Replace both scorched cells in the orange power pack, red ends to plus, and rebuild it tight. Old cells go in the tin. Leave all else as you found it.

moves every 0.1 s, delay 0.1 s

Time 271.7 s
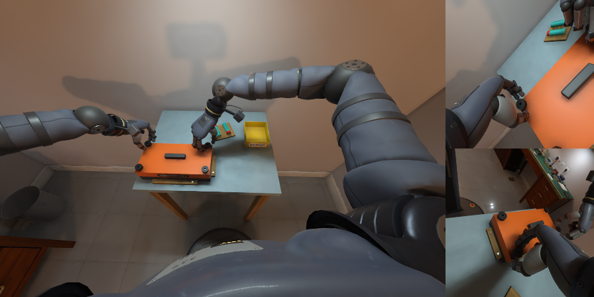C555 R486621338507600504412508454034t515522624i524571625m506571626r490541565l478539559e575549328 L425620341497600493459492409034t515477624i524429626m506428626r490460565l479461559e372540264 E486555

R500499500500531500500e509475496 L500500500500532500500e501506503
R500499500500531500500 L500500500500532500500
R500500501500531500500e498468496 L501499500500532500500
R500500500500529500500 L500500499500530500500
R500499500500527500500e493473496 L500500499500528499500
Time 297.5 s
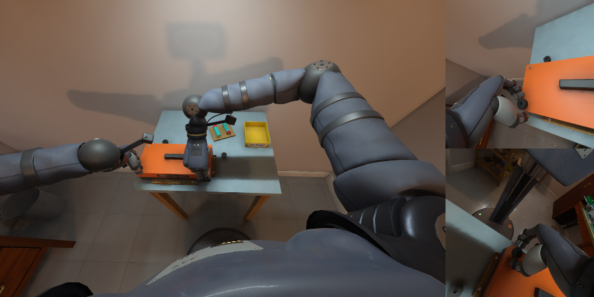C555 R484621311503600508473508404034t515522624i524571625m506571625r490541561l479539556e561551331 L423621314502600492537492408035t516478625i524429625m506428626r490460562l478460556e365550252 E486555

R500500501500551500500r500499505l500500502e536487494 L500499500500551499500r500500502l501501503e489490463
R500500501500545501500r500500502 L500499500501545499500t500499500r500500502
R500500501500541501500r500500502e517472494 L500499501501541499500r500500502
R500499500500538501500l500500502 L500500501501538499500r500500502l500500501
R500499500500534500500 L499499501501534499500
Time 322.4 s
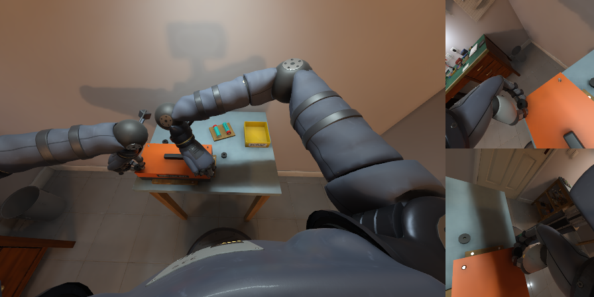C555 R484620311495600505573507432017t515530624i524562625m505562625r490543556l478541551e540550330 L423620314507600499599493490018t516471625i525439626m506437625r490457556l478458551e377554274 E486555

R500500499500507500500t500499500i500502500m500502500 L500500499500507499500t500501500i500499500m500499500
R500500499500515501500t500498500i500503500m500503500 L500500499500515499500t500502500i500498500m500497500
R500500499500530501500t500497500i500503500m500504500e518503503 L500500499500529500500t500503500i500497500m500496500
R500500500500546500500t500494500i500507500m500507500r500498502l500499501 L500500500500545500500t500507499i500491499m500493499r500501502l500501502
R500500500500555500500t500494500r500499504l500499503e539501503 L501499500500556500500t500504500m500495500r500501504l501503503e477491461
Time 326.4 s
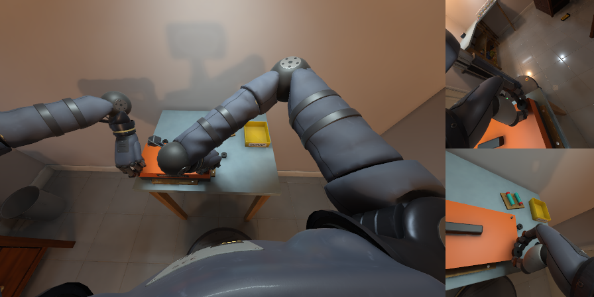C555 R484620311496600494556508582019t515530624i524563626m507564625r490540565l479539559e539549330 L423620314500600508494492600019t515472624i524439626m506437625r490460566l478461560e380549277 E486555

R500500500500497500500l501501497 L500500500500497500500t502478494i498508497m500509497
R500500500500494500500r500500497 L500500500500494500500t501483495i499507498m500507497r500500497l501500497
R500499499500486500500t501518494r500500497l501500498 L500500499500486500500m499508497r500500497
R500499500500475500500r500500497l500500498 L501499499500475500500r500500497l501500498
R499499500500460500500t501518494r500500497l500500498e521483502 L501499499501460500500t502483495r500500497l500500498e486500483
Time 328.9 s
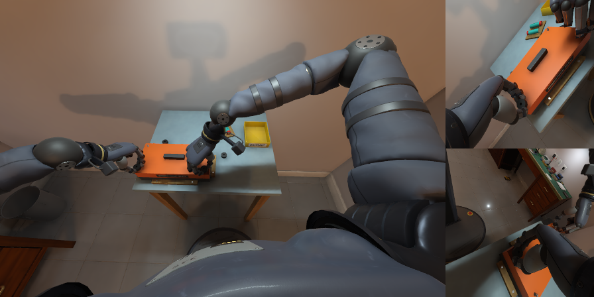C555 R484619311506600505422508438017t513531623i524562625m505563625r490543556l478541551e572543328 L423619314498600492475492403017t515469624i524439625m506437625r490457556l478458551e362548240 E486555

R500500499500456500500 L499500499500456500500
R500500500500451500500e468511506 L499500500499451500500
R501501500500446500500 L500500499499445500500
R501500500501443500500e456505503 L500500499500442500500
R501501500501442500500e455500500 L499501499500442500500
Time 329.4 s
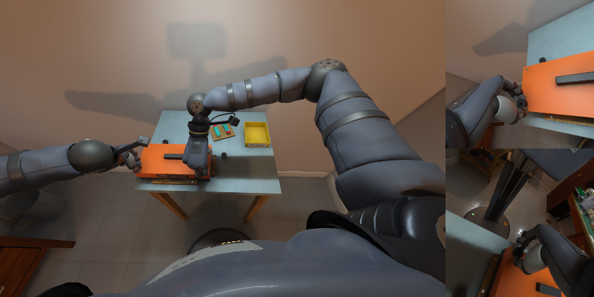C555 R484620311499600508503508400016t512531623i524561625m505563625r490543556l478541551e555552331 L423620314506600494564492423017t516469625i524439625m506437625r490457556l478458551e368551258 E486555

R500500500500441500500t504518494m500490496 L500500499499442501500
R501499500501443499500e462495496 L500500498499443501500e523508538
R501498499501461499500 L501499498499461500500t500479493
R500497499501484499500 L501497499500484500500e506497509
hold
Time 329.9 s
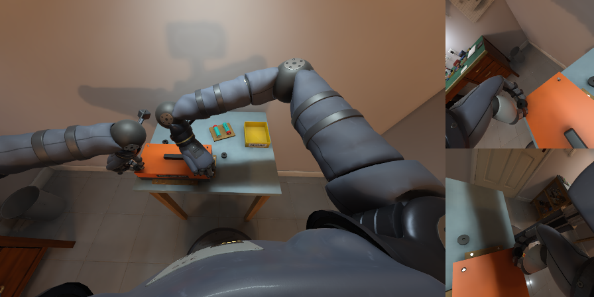C555 R484619311494600505573507432016t513531623i524561625m505563625r490543556l478541551e541550330 L423619314508600500599492491017t516469625i524439625m506437625r490457556l478458551e377553273 E486555

hold
R501499500 L500499499
hold
hold
Rt504519494
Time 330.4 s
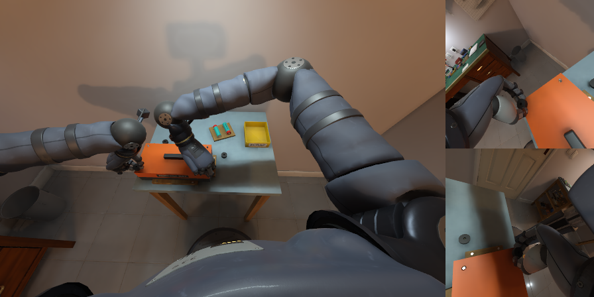C555 R484619311495600505573508432016t513531623i524561625m505563625r490543556l478541551e540549330 L423619314508600500599492491017t516469625i524439625m506437625r490457556l478458551e377553273 E486555

R500497499 L500497499
R500490499e501499500 L501490499e501487501
R502485500500506500500e507492501 L503485504500507500500e501479501
R506488502500521500500e519491502 L509487515500524501500e502482502
R511493504500536500500e534496503 L515492526500541501500e502488501
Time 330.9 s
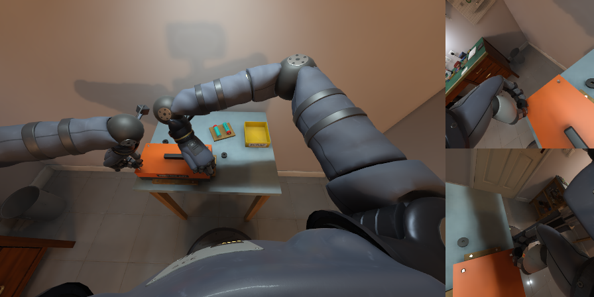C555 R485614312496600506563508422016t514531623i524561625m505563625r490543556l478541551e544547331 L425614317508600498597492475017t515469625i524439625m506437625r490457556l478458551e378546274 E486555

R516497505499546500500e546500502 L520496535500551501500
R518499506499551500500e554500500 L523498540501555500500
R519499507499552500500e558500496 L523500540501557500500e494501493
R519499507499551501500e558498491 L522499539502557500500e495502494
R518502505499549500500e557498487 L521501537502555500500e500503499
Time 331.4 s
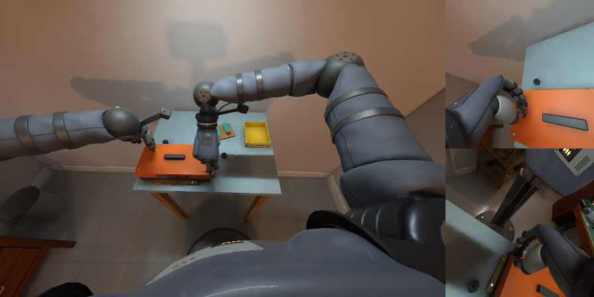C555 R495614315502600506476506403016t514531623i524561625m505563625r490543556l478541551e572547329 L436614336501600493531493405017t515469625i524439625m506437625r490457556l478458551e377545273 E486555

R516501506499546500500e550496484 L520499536502552499500e503498504
R512505504499540501500e539496485 L517501530502545499500
R508508503500535501500t505519494i498489496m501491496 L514503526502539499500
R505510501500533500500 L512505523501536499500
R503513501500532500500 L509513517501535498500
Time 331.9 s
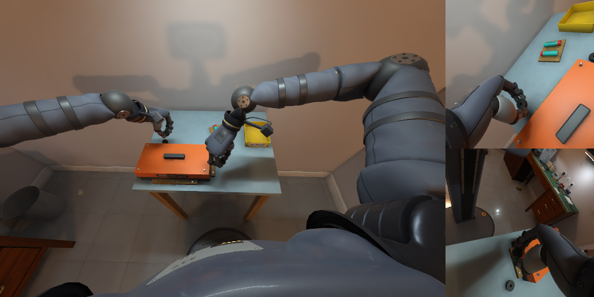C555 R501617316504600503417505445016t515530624i524561625m506563625r490543556l478541551e592545321 L445615352497600495451494413017t515469624i524439625m506437625r490457556l478458551e380545277 E486555

R502516501500532500500 L506522511501535498500
R501518501500532501500e507493496 L504528508501535499500e508542510
R500518499500531501500e506501497 L503528506501531499500e511544508
R499518498499530501500e510522496 L501528502501526499500
R500518499500531501500 L500526500501523500500
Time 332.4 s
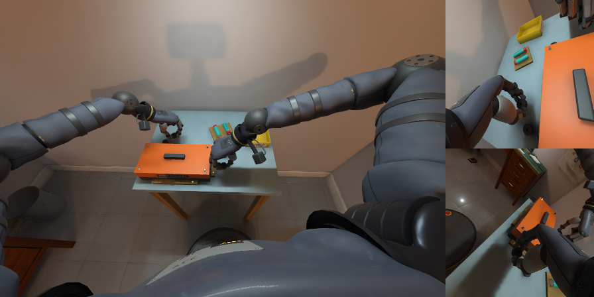C555 R501626316504600500400504499017t516530624i524561625m506562625r490543556l478541551e597547318 L448629356497600498411497454017t515469624i524439625m506437625r490457556l478458551e387564282 E486555

R501518501501532500500e511547492 L501524499501519500500e509512505
R500518501501532500500 L500520499501510500500e508514504
R500518502500528501500t501519494i497488496m500492497 L499514500
R499516501501515501500 L499507500
R499514500 Lt500480493
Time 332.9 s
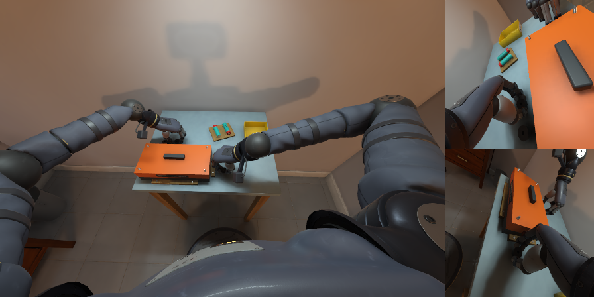C555 R501636316503600498411504546017t515530624i524561625m507563625r490543556l478541551e599566315 L448638356497600499405497470017t515469624i524439625m506437625r490457556l478458551e390570284 E486555

R500507500 L500500500
R501502500500500500500
hold
hold
Rt502512497i499493498m500495498 L500500500500501500500t501487497i499506498m500507497
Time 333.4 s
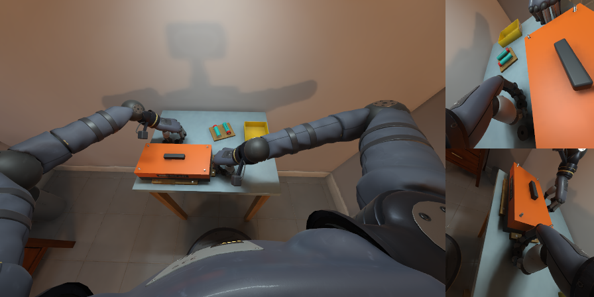C555 R501638317503600498412503547017t515530624i523561625m507563625r490543556l478541551e599567315 L448638356497600499405497470017t514469624i524439625m506437625r490457556l478458551e390570284 E486555

R500500500t500502500i500499500m500499500 Lt500498500i500501500m500501500
Rt500499500i500501500m500501500 Lt500501500i500499500m500499500
Rt500498500i500503500m500503500 L500500500t500502500i500497500m500497500
Rt500497500i499504500m500504500 Lt500503500i500496500m500496500
Rt500494500i500508500m500506500r500499501l500499501 Lt500505500i500493500m500494500r500501501l500501501
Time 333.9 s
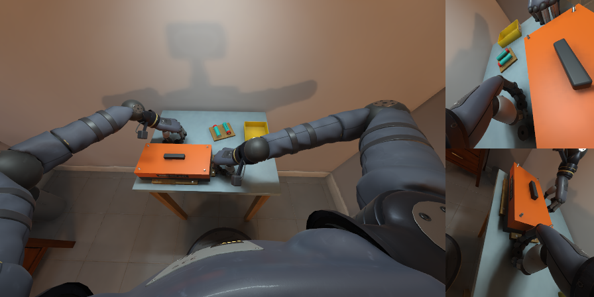C555 R501638316503600498412503547023t514527624i524564625m506566625r490543556l478541551e599567315 L448638356497600499404497471023t514473625i524436625m506434626r490457556l478458551e390570284 E486555

R500499500i500508500m500506500r500500503 Lt501507500i500492500m500494500r500501502l501503503
Rm500505500r500498506l501498505 Lt501505500r500502506l501502505
Rm500505500r500499503l501499504 Lr500501504l500501503
Ri500503500r500497504 Lr500501506l500499504
Rm500503501r500499505l500500502 Lr500501505l500500503
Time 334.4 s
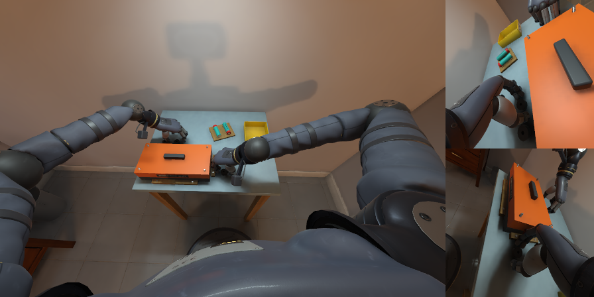C555 R501637317503600498412503547034t514522624i523571625m506572625r490541561l478539555e599567315 L448638356497600499404497471036t515479625i524428625m506428626r490459562l478460556e390570284 E486555

Lr500501503
Ri501503500r500500502l500500502 Lr500500502l500500501
Rr500500501 Ll501500501
R499500500l500500502 L500499500
R499498500i501504501 L500497500
R499494500 L499491500l500501501
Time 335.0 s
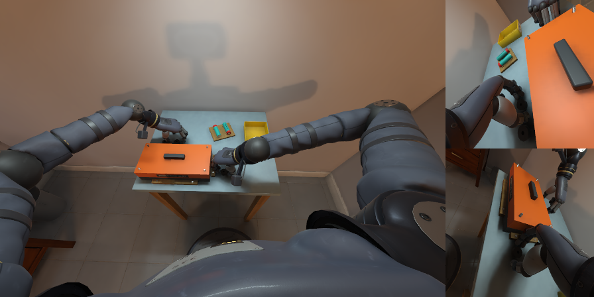C555 R501637317503600499412503547036t514522624i524572625m506574626r490540566l478539559e599567315 L448637356497600499404497471037t515479625i524428625m506428626r490460566l479460559e390570284 E486555

R499488500m500499500l501500501 L499481500
R499476500500503500500i500503501 L500472500
R499458500500512500500i499499500 L500468499
R491448501500521500500 L492467497e492483497
R472454505501529500500i500498499 L473469492e483481487
